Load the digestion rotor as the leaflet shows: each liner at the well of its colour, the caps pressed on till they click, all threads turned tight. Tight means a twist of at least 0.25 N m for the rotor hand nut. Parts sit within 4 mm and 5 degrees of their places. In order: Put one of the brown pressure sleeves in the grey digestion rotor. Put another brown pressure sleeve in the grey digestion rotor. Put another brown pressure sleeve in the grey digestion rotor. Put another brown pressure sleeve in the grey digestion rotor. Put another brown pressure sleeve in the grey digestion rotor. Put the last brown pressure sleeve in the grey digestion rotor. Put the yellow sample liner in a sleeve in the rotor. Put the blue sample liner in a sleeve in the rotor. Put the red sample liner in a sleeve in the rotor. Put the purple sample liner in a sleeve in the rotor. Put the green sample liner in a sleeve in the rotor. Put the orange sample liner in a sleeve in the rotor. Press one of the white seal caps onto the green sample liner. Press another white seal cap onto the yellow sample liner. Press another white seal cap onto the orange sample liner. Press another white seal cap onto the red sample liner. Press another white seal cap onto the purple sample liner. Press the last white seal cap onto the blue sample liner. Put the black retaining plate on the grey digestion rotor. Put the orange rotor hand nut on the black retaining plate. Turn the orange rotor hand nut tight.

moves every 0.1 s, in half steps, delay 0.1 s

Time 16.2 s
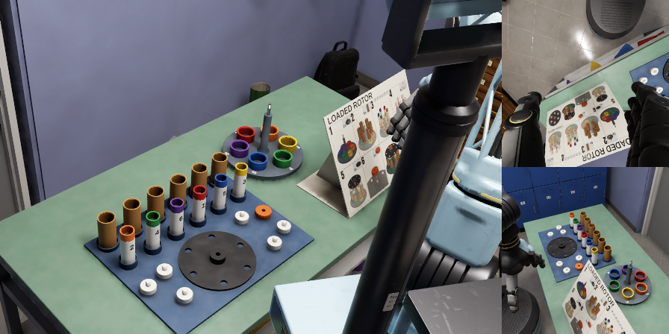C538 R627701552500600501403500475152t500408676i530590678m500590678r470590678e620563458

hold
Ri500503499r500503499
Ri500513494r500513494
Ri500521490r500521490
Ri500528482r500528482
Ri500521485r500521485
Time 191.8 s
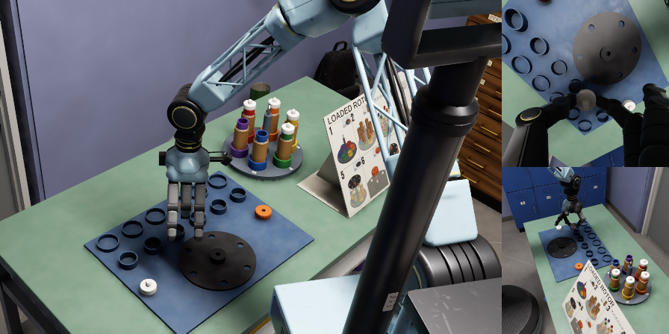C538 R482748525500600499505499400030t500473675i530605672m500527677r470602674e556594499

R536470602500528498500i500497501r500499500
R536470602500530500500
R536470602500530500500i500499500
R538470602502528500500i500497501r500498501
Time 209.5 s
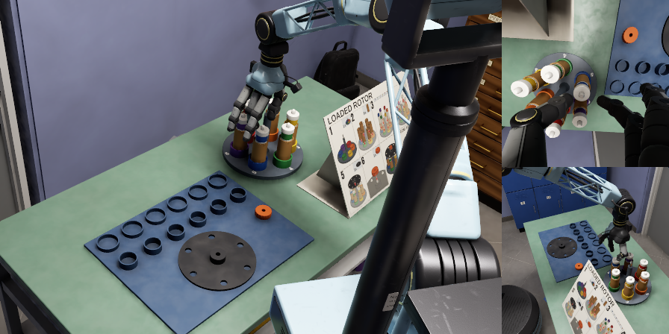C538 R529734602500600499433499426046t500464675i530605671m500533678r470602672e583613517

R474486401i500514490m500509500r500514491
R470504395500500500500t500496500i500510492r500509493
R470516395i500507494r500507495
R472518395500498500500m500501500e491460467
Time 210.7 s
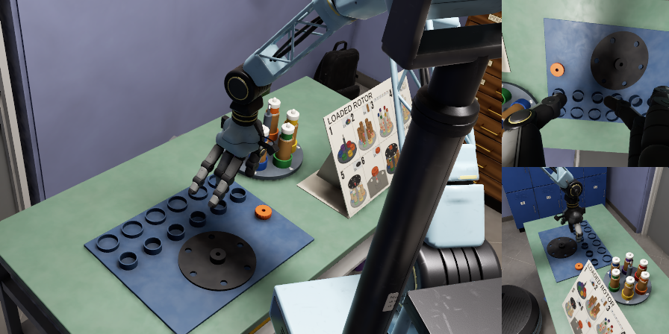C538 R511740537500600501434500425066t500454676i530619662m500544678r470625657e572584493

R472524397i500503497
R474534401i500503497
R478554415i500503497
R482572436500498502500
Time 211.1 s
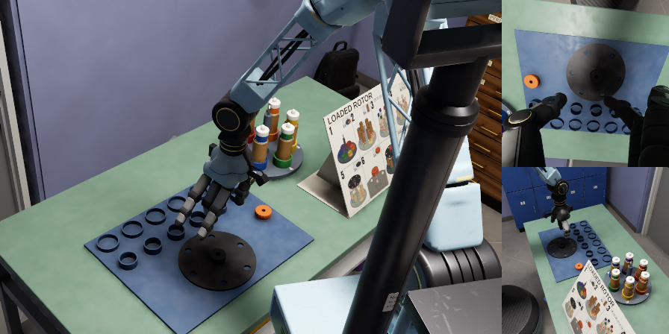C538 R506746516500600500434500425066t500454676i530617664m500544678r470625657e563580486

R491576465i500505496
R497564486
R500544498500500500500
R500530500i500505496
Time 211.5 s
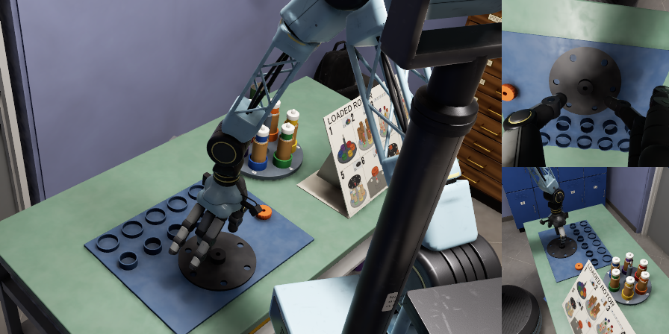C538 R504761509499600500434500424066t500454676i530619662m500544678r470625657e551587489

R500516502i500505496
R500510500
hold
R502502498
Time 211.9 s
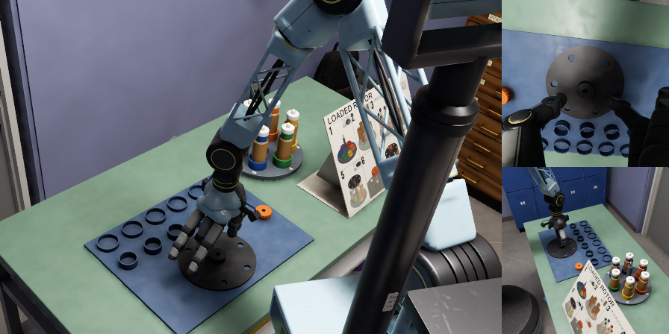C538 R504765509499600500434500424066t500454676i530624658m500544678r470625657e548590491

R502500500
hold
hold
hold
R500510500t500504500m500497500
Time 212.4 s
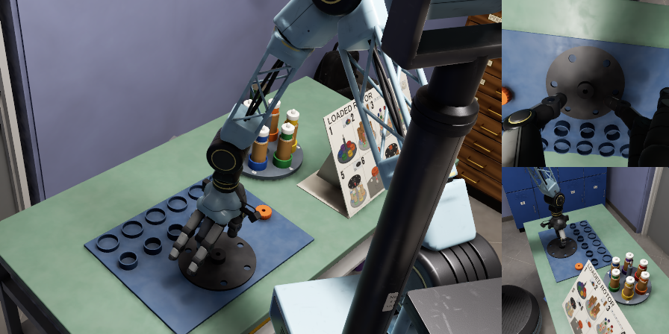C538 R504765509499600500434500424066t500454676i530625657m500544678r470625657e548590491

R500522502t500505500m500495500
R500536502t500505500
R500542502500500498500t500505500m500495500
R500536500t500505500m500495500
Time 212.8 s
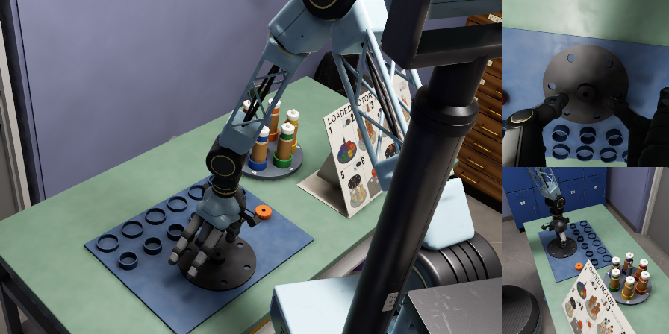C538 R504770510500600500434500425058t500458676i530625657m500540678r470625657e545593492

R498526500500500500500t500505500m500495500
R500518500t500505500m500495500
R502512500t500505500m500495500
Rt500506500m500495500
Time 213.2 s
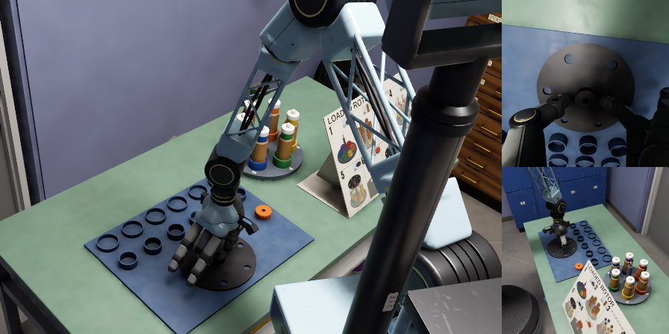C538 R504776510500600500434500425048t500463676i530625657m500535678r470625657e541598494

Rt500506500m500495500
Rt500506500m500495500
R500500500t500506500m500495500
Rt500506500m500501500
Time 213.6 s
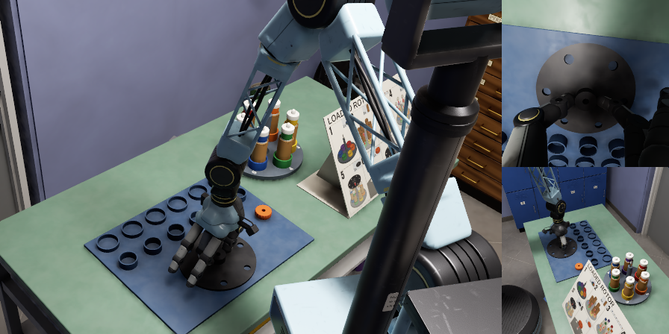C538 R504776510500600500434500425037t500469676i530625657m500530678r470625657e540598494

Rt500509497i500497502m500486496r500497502
Rt500519493i500494505m500471489r500493506
Rt500525489i500493506m500458481r500493506
R500498500i500492506m500460482r500492506
R500484500t500526490i500492506m500459482r500492506
